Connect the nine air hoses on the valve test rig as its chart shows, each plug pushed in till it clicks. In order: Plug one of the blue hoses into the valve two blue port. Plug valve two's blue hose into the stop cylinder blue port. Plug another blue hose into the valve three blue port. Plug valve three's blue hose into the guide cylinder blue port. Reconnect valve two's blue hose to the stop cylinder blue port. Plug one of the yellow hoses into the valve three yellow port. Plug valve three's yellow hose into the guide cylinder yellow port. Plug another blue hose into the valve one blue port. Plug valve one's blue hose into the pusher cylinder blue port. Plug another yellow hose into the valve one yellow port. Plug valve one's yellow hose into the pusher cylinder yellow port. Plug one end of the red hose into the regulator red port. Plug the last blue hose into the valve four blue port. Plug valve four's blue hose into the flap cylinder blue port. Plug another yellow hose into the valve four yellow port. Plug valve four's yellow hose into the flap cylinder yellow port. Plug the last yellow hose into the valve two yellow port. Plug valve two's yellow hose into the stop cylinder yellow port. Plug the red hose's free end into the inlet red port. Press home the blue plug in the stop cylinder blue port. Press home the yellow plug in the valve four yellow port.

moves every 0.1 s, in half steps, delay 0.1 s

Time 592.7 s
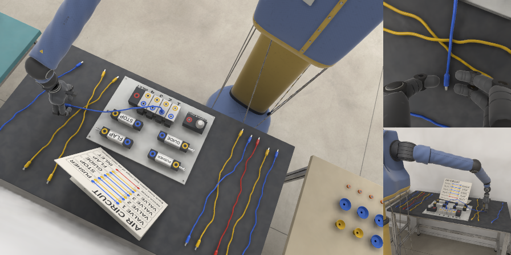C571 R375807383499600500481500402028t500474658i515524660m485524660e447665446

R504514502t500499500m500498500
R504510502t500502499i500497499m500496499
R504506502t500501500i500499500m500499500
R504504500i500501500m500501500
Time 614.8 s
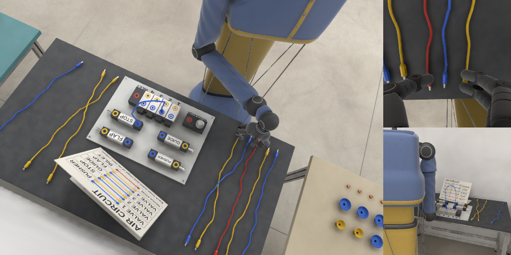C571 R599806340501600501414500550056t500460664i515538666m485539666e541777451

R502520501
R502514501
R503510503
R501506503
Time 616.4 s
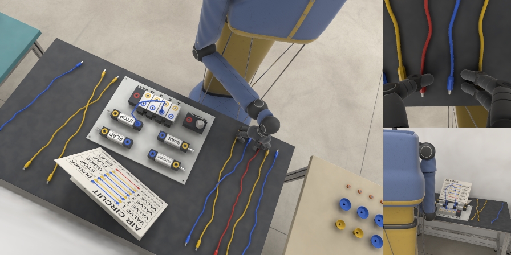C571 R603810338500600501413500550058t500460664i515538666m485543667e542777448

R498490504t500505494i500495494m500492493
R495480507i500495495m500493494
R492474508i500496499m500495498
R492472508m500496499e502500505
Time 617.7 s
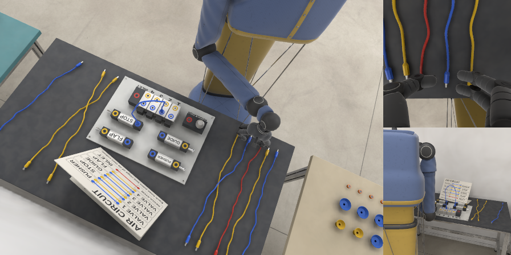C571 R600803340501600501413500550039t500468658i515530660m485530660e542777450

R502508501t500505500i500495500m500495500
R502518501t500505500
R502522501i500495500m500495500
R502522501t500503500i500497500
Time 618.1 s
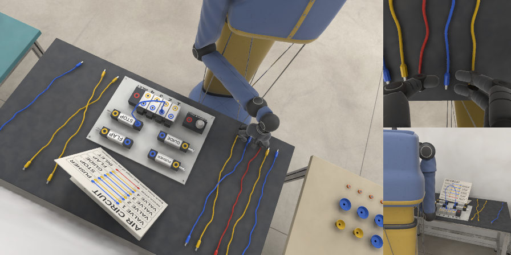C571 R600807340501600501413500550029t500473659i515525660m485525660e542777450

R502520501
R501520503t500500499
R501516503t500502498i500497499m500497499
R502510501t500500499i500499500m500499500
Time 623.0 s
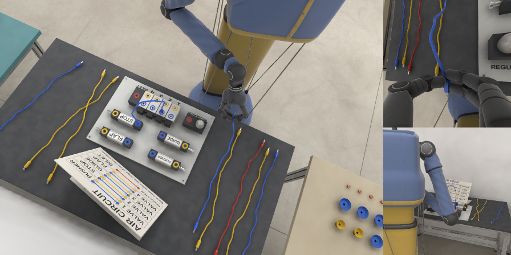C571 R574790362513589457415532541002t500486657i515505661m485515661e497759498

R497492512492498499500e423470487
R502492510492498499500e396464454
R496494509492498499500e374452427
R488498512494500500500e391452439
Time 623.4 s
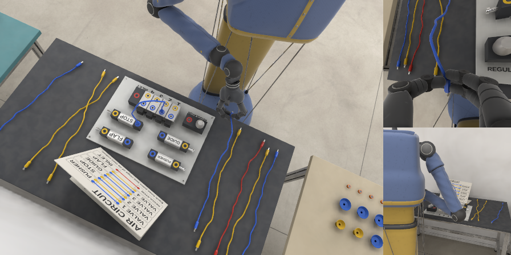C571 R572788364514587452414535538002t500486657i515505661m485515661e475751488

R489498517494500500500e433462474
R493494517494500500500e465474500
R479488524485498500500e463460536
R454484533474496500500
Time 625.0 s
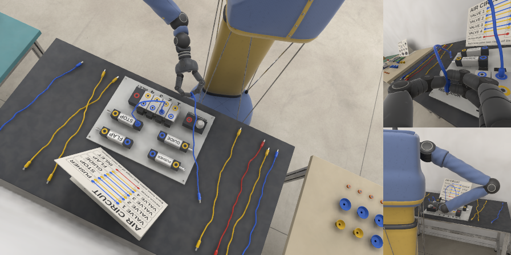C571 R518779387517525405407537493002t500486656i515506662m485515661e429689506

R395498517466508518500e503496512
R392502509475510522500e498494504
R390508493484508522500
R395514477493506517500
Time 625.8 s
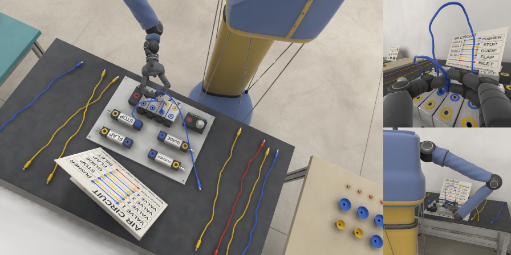C571 R479783381509506401401515492002t500486656i515506662m485515661e425686502

R492512466
R498506484
Rt500515492m500484491
Rt500512495i500487491m500486493
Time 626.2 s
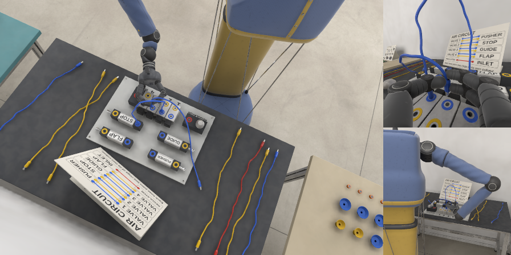C571 R477785375508506401401515493002t500486656i515506662m485515661e426688501

Rt500508497i500490493m500489495
Rt500507497i500491493m500490495
Rt500508497
Rt500509496i500489492m500489494
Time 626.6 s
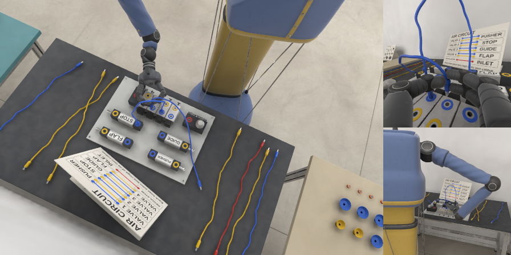C571 R477785375508506401401515493002t500486657i515507663m485516661e426688501

Rm500488494
R504500502501500503500m500489494
R506504502507500509500t500507497i500491493m500490495
R507508503511500515500t500508497i500490493
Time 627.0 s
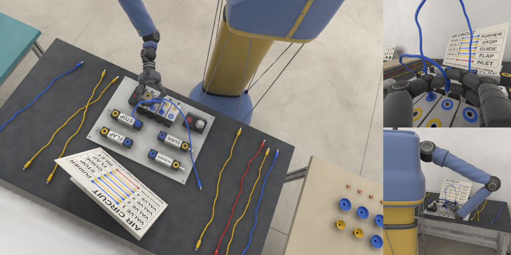C571 R477785376508507401401514493002t500486657i515507662m485516661e425687501

R508508501513500516500
R508508501513500516500
R508508501513500516500
R506508502512500514500
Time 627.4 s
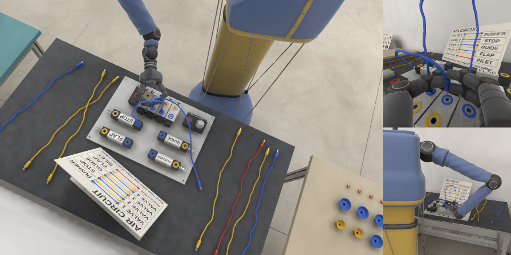C571 R478788376506517402400502494002t500486658i515507662m485515661e423684499

R504510502508500508500t500510495i500489492m500488494
R502510501t500511494i500488492
R503510499t500512493i500487491m500487493
R503508499
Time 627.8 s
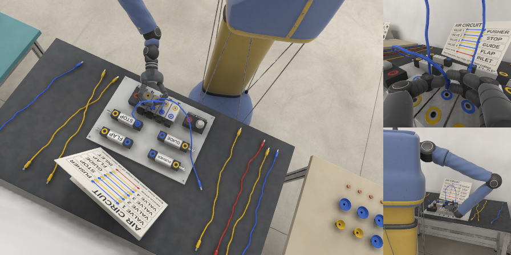C571 R478790376505521402400498494002t500486658i515506662m485515661e423684498

R502508501t500513492i500486491m500485492
R500510500t500515491i500485490m500484491
R501510498t500516490i500485490m500483490
R501512498i500485490e503510497
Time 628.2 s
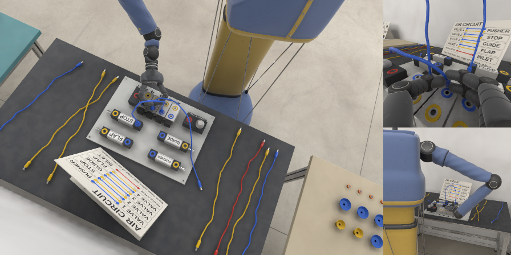C571 R478792376505521402400498494001t500486657i515504660m485515662e424685499

R503514499m500482490e505512498
R502512501t500514492i500487492m500488494e506512500
R504512502t500507498i500491496m500497500e507512503
R502510501t500504500i500494497m500499501e506510502
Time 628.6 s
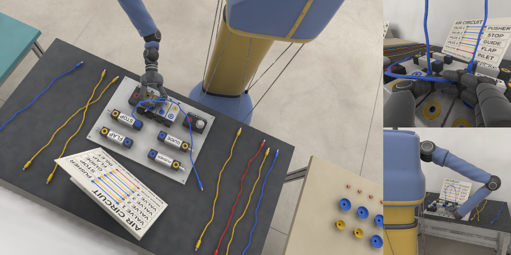C571 R478795376505521402400498494000t500494653i515501658m485503654e425688499

R502512501t500502501i500495498m500501503e504508502
Rt500501500i500496497
Rt500502500i500495497
R502510501t500503499m500500502
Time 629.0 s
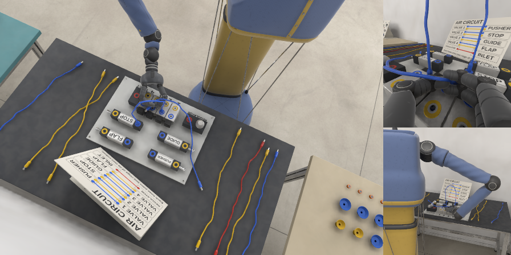C571 R478795376505522403400498494000t500493655i515501660m485503655e425687499

R502502501i500494496
R502496501t500504499m500500502
R503494499t500505498m500499501
R503492499i500493495
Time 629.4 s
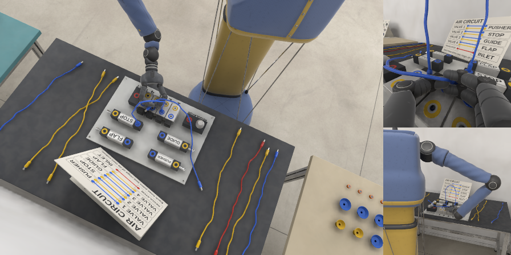C571 R478795376505522403400498494000t500493656i515502660m485503656e424687498

Rt500506497m500498500
Ri500492494m500497499
R502496501t500506496
Rt500507496i500491494m500496499
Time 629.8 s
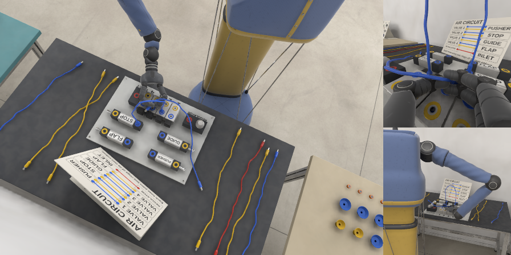C571 R478794376505522403400498494000t500494655i515502660m485503656e424687499

hold
Rm500496498
hold
R500498500
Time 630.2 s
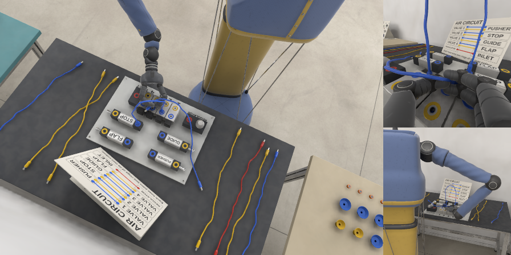C571 R478794376505521402400498494000t500494655i515502660m485503656e424687499

hold
hold
hold
hold
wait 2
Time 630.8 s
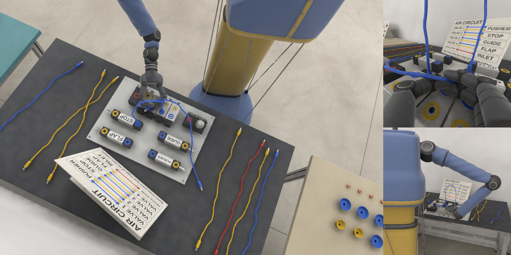C571 R478794376505521402400498494000t500494655i515502660m485503656e424686499

hold
hold
R503490499
R503484499
R502480501
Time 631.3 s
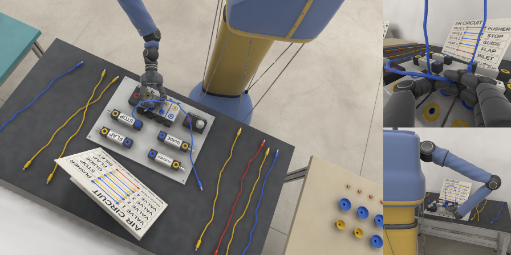C571 R478792376505522403400498494000t500494655i515502660m485503656e423685498

R502480501
R502478501
R502478501
R502480501
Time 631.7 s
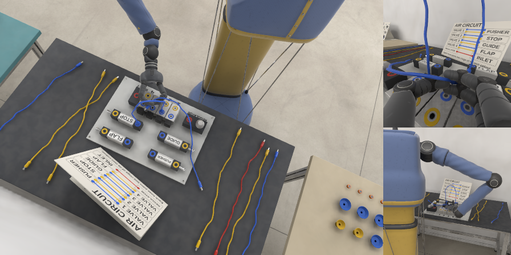C571 R478788376505522403400498494000t500494655i515502660m485503656e422682497

R502482501
hold
R503494499
hold
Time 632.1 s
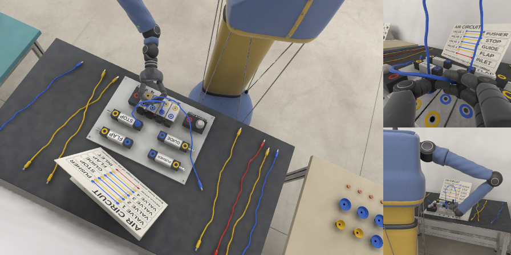C571 R478786376505522403400498494000t500494655i515502660m485503656e421680496

hold
hold
hold
R516482518495504502500
R535466536491508505500
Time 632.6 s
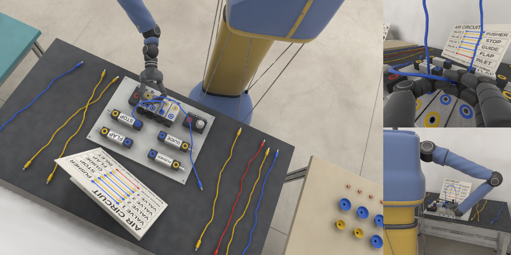C571 R478786376505521402400498494000t500494655i515502660m485503656e421681497

R552448552488512508500t500508496i500490493
R561436556483512510500t500509495i500489492m500494497
R567426546477510512500t500511494i500487491m500493496e542536559
R568418529475506513500t500511493m500492496e541538548
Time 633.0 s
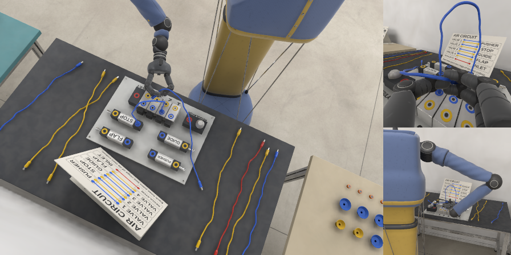C571 R489775386497512401400492502000t500495655i515502660m485503656e428686509

R565416501471498516500e531534528
R561414478471492518500e518528508
R552416455471488518500e501520483
R545418439473486519500
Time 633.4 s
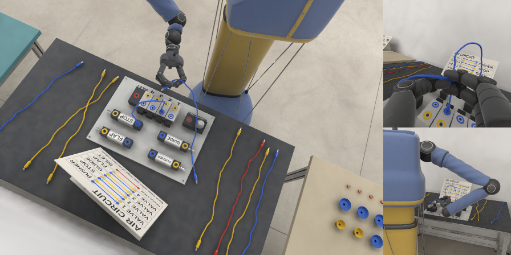C571 R501757386498494400402481504000t500495655i515502660m485502656e433692511

R538424429475484518500
R532426424478484517500
R526426418479484515500
R521428413481484514500
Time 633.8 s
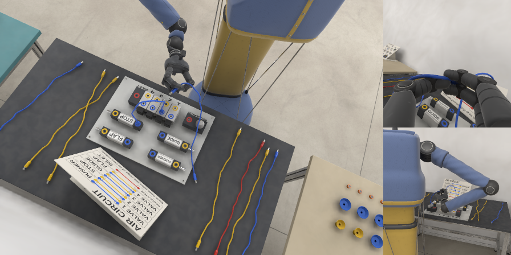C571 R509742371509478403405469498000t500495655i515502660m485502656e429695502

R518430412486486513500
R513432412488488512500
R509432411489492511500e476494438
R508432410490494509500
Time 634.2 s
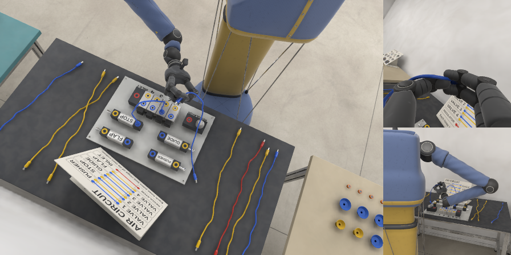C571 R512727353519469407408460494000t500495655i515502660m485502656e425695490

R506432409491494507500
R501434409493496506500
R499434410496500505500
R496434412497504503500
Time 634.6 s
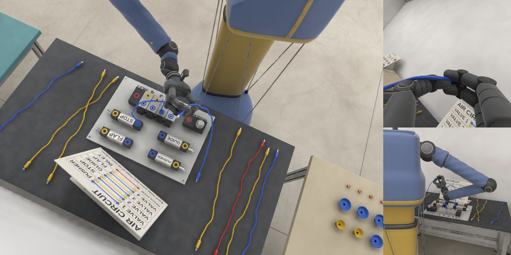C571 R512714333523464410411456495000t500495655i515502660m485502656e423698480

R493432413497506501500
R491432414500508500500
R489432413502510496500e503524447
R488432415502512494500e508532445
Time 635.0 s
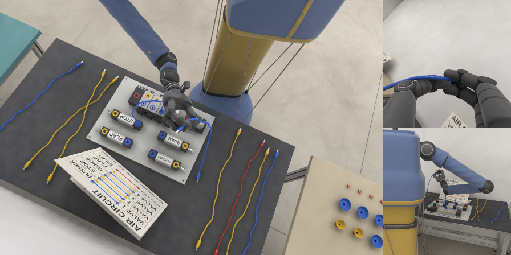C571 R510701315519462409410455500000t500495655i515502660m485502656e425705470

R487432412504514495500
R486434414505516493500
R482432414506518492500
R480434413508518490500
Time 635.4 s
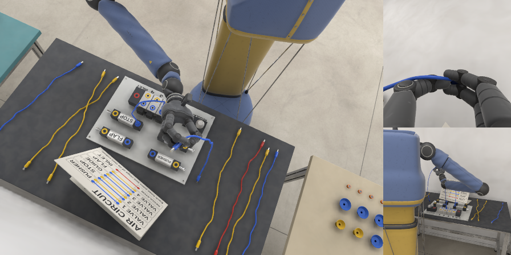C571 R506687296508463407409460508000t500495655i515502660m485502656e431717457

R478436413510520487500e534548414
R478438413511522485500e546554402
R477440410513526484500e557558390
R475446409516528483500e568556379
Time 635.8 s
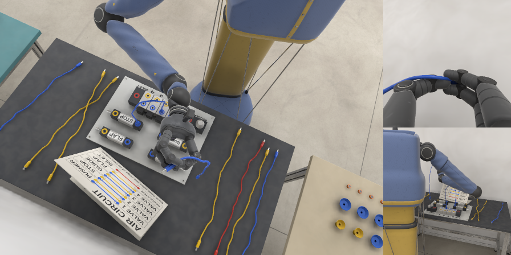C571 R501675277491469405407467519000t500495655i515502660m485502656e441729436

R472454412519528480500
R473466419522526479500
R479482437521524481500
R485496454519518482500
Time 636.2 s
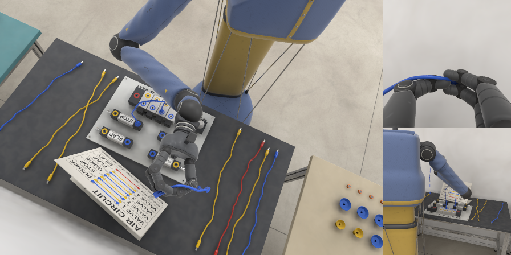C571 R494668259470484406409476533000t500495655i515502660m485502656e458739411

R491502470515514485500
R494504482511510489500e529504458
R499504493e512500477
Re500498494
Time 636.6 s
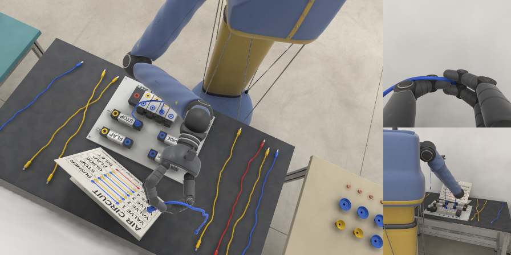C571 R491670253462496408410481538000t500495655i515502660m485502656e466741402

R504498502503500499500t500510495i500488492m500494497
Rt500507497i500491494m500496499
Rt500506497
Rm500496498
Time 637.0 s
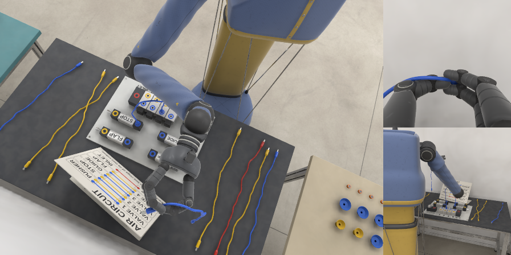C571 R491670253461497408410481538000t500495655i515502660m485503657e466741401

hold
R505496504
R507494505
hold
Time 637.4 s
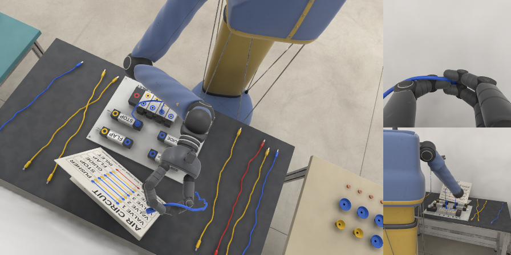C571 R491670253461497408410481538000t500495655i515502660m485503657e466741401

hold
hold
hold
hold
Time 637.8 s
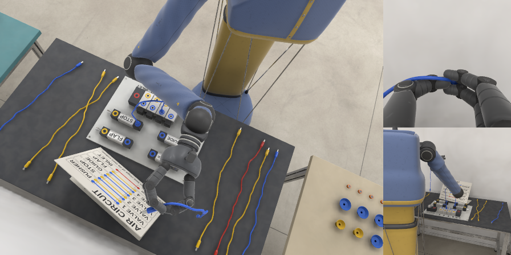C571 R492670253461497408410481538000t500495655i515502660m485503657e467741401

hold
hold
hold
hold
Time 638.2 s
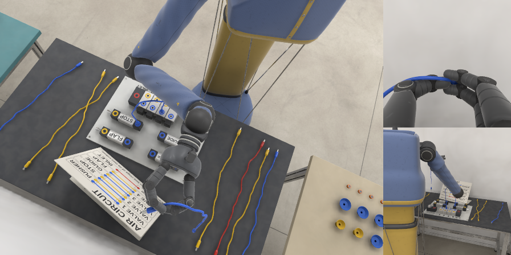C571 R492670253461497408410481538000t500495655i515502660m485503657e467741401

hold
hold
hold
hold
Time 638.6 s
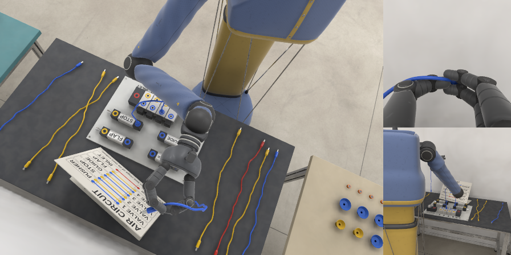C571 R492670253461497408410481538000t500495655i515502660m485503657e467741401

hold
hold
hold
hold
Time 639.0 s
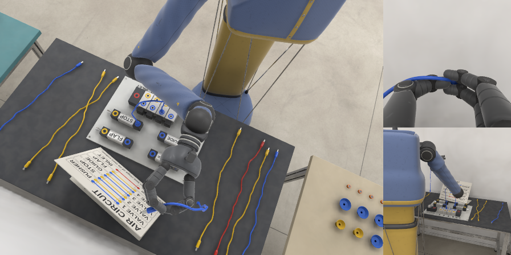C571 R492670253461497408410481538000t500495655i515502660m485503657e466741401

hold
hold
hold
hold
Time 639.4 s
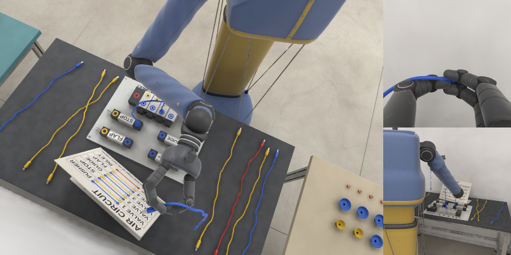C571 R492670253461497408410481538000t500495655i515502660m485503657e467741401

hold
hold
hold
hold
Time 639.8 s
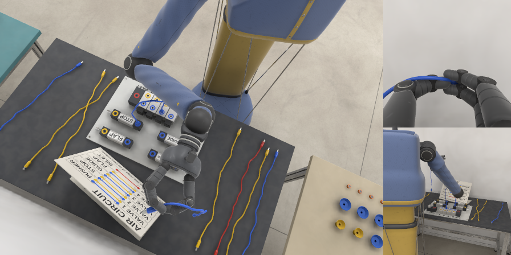C571 R492670253461497408410481538000t500495655i515502660m485503657e467741401

hold
hold
hold
hold
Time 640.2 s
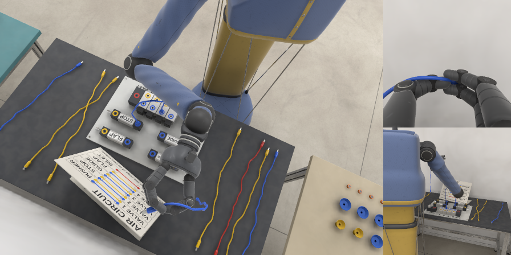C571 R492670253461497408410481538000t500495655i515502660m485503657e466741401

hold
hold
hold
hold
